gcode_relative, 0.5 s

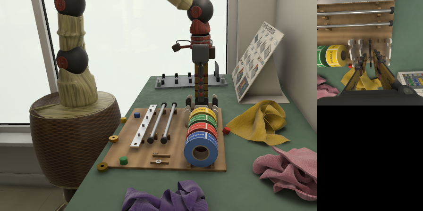R 574 -118 97, -1 0 -100, -8 100 0, 20. Camera 690 -1101 450, -25 90 -36, 97 24 -7

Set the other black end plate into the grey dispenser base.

G91 G1 X-0.9 Y0.4 Z-15.1 A-0.2 B0.0 C-0.2 S20.0
